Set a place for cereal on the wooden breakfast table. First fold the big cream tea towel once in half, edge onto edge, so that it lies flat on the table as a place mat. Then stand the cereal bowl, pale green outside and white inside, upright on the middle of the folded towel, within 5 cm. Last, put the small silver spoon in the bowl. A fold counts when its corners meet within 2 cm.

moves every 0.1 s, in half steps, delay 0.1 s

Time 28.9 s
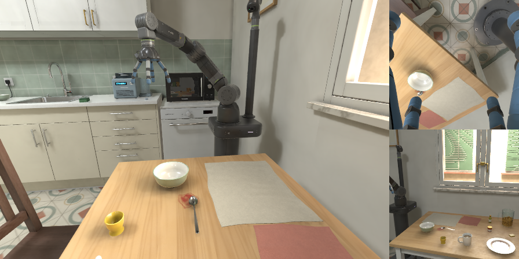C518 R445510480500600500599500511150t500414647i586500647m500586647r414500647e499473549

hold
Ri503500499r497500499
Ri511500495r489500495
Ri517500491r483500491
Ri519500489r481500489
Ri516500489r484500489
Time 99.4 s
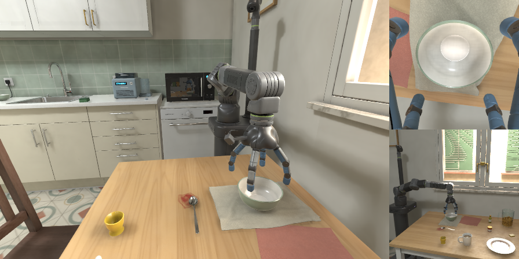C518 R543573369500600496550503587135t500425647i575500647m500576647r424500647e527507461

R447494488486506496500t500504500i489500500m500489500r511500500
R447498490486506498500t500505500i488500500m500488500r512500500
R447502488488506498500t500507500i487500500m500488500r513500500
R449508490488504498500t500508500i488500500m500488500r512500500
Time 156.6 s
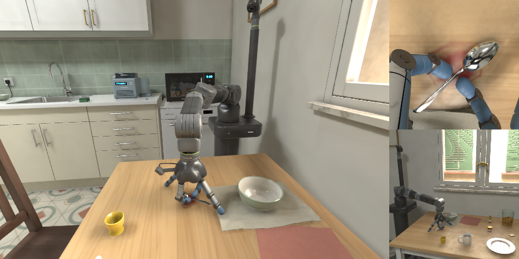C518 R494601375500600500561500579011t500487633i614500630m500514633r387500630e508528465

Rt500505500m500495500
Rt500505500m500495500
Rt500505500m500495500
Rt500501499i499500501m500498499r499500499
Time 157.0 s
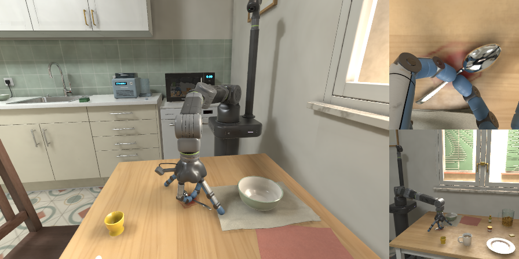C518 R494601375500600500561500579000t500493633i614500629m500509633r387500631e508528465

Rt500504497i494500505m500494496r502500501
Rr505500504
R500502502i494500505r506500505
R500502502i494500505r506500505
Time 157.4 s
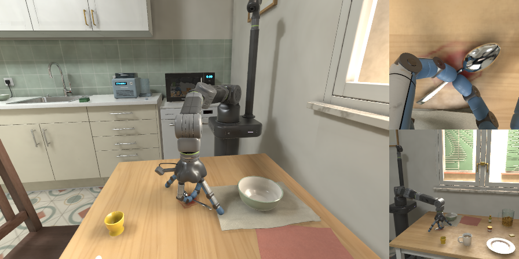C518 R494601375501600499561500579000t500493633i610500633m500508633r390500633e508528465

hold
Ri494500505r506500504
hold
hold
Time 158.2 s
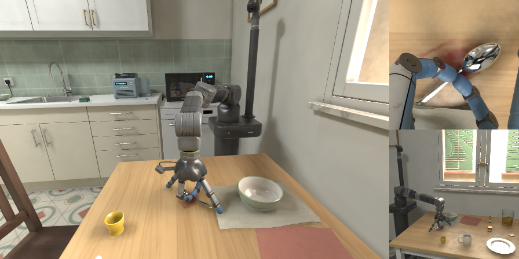C518 R494599375500600500561500579000t500493633i604500638m500508633r395500637e508527465

R500478500
R500478500
R500482500
hold
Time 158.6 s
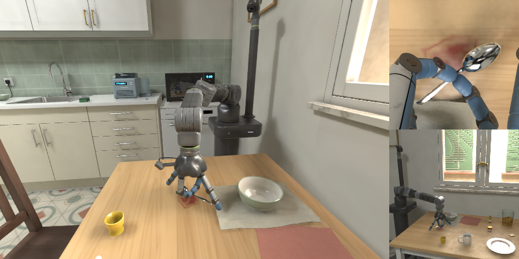C518 R494596375500600500561500579000t500493633i604500638m500508633r397500639e508525466

hold
R500500500
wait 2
R502482500
R504460499
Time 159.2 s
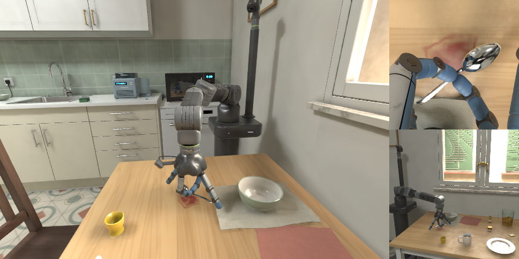C518 R494595375500600500561500579000t500493633i604500638m500508633r397500639e508525466

R509438497
R514428498
R529430496502500500500
R546436493
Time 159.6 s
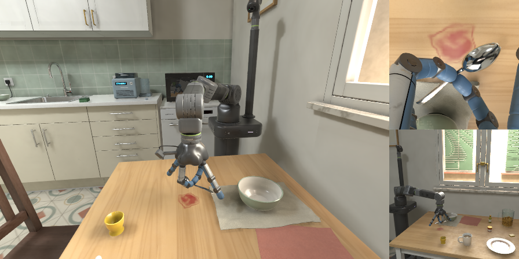C518 R497584375500600500561500579000t500493633i604500638m500508633r397500639e509520466

R571456489
R591474486
R608490485
R614496484
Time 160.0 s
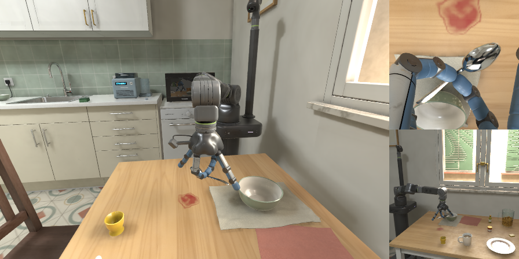C518 R508578373500600500561500579000t500493633i604500638m500508633r397500639e513517464

R614498484
R614500484
R612502483
R610504483
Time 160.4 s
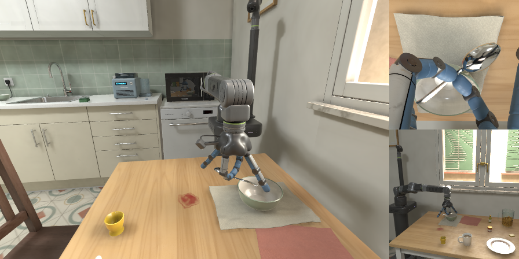C518 R530578370500600500561500579000t500493633i604500638m500508633r397500639e522515461

R600506485
R589508488
R573508489
R558508491
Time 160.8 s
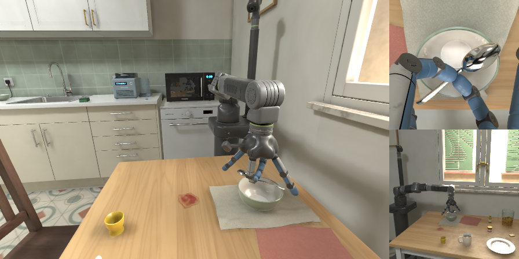C518 R546579367500600501561500579000t500493633i604500638m500508633r397500639e531517457

R535506493
hold
hold
hold
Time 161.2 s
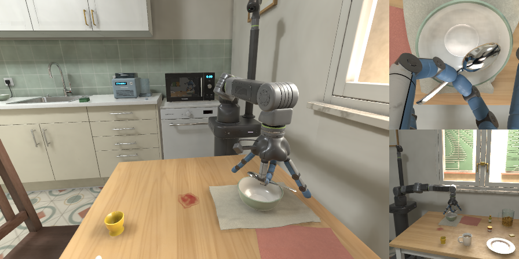C518 R551580366500600501561500579000t500493633i604500638m500508633r397500639e534518456

hold
R493514503493500493500
R489530506488500486500
R486538510484500483500
R491538509486500484500
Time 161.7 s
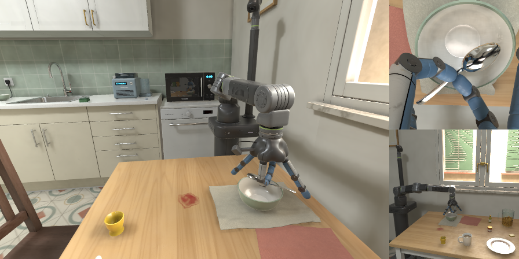C518 R550583367505600496561500579000t500493633i604500638m500508633r397500639e525517459

R493532505
R495528503
R500520502498500498500
hold
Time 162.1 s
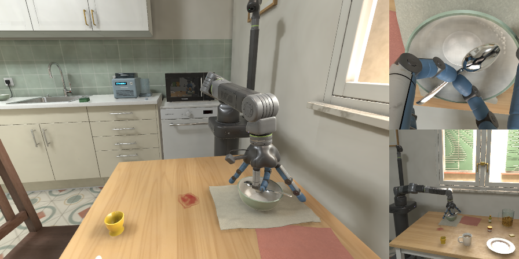C518 R549588368510599491561501579000t500493633i604500638m500508633r397500639e519517461

hold
hold
hold
Rt500502499m500497498
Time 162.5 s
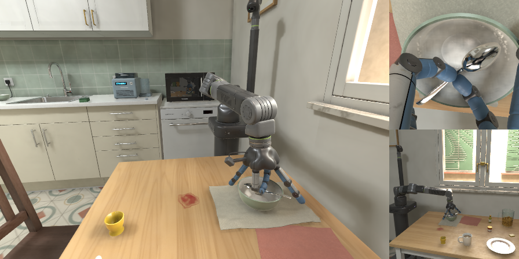C518 R549589368511599491561501579000t500493633i604500638m500508633r397500639e519517461

Rt500500499m500499500
Rt500499500m500501500
Rt500498500m500502500
Rt500497500m500503500
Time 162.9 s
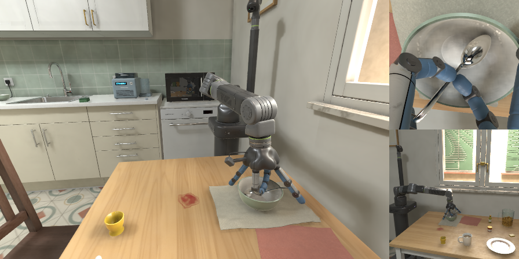C518 R549589368511599491561501579001t500492633i604500638m500509633r397500639e519517461

Rt500493500i504500497m500507500r495500496
Rt500493500i506500496r494500495
Rm500505500r491500493
Ri506500495r492500494
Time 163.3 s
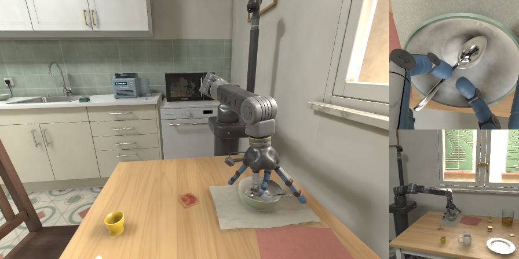C518 R549589368511599491561501579014t500485633i607500636m500515633r393500635e519517461

Rt500499500i506500495
Ri505500496r498500498
Ri503500497r498500498
Rr497500497
Ri501500499
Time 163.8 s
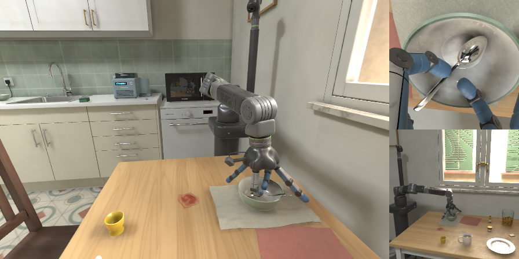C518 R549589368511599491561501579017t500484633i614500630m500517633r388500632e519517461

hold
hold
R500478500t500494500i503500497m500505500
R500456500t500489500m500511500
R500432500t500485501m500516501
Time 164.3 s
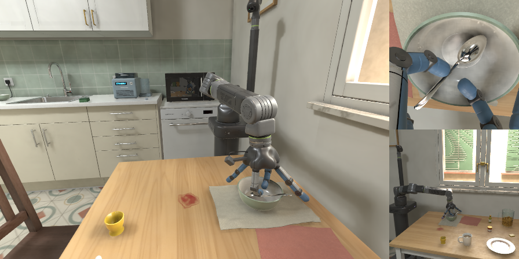C518 R549586368511599491561501579027t500478633i613500631m500521633r388500631e519516462

R500422502t500486506i503500497m500518508
R499416508t500484513m500518514
R497416518502500502500t500483512m500518511
R491418541505500505500t500484507m500515506
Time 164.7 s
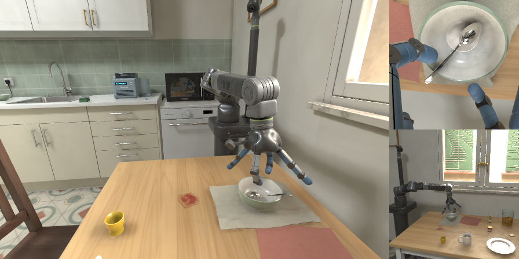C518 R549572369510599491561501579071t500457645i612500631m500544645r388500631e519510463

R488420563507500507500
R482424586507500507500
R478428598509500509500
R477434604509500509500e455434570
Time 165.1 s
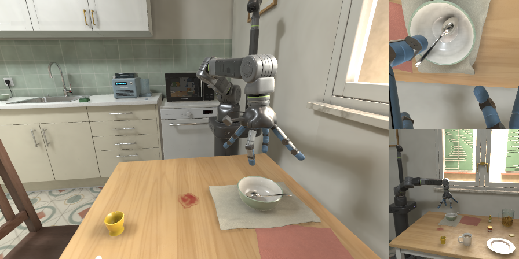C518 R546560380507600494561501579089t500448647i612500631m500552647r388500631e515501469

R480440600511500510500
R482450586509500507500
R488462565507500507500
R492478537
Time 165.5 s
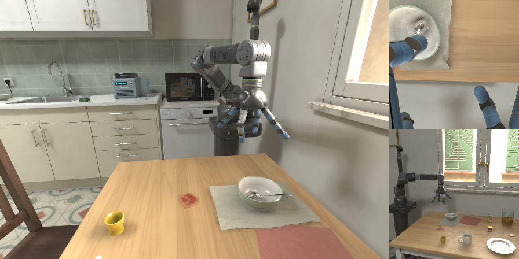C518 R543550397501600499562500579089t500447647i612500631m500553647r388500631e508489483

hold
R499498504
hold
hold
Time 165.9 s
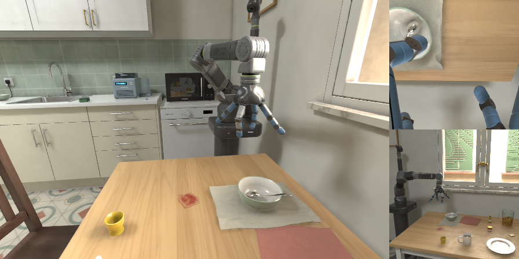C518 R542549399500600500562500579089t500447647i612500631m500553647r388500631e508487484

R500500500
hold
hold
hold
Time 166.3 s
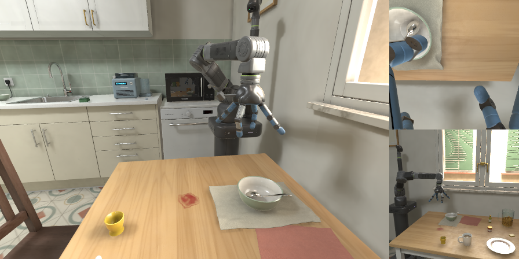C518 R542549399500600500562500579089t500447647i612500631m500553647r388500631e508487484

hold
hold
hold
hold
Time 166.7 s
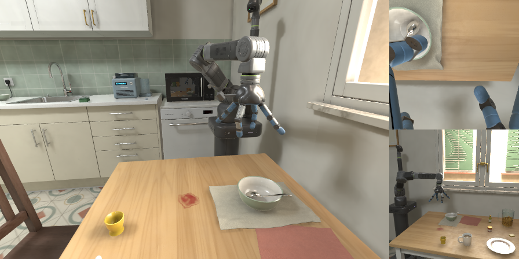C518 R542549399500600500562500579089t500447647i612500631m500553647r388500631e508487484

done
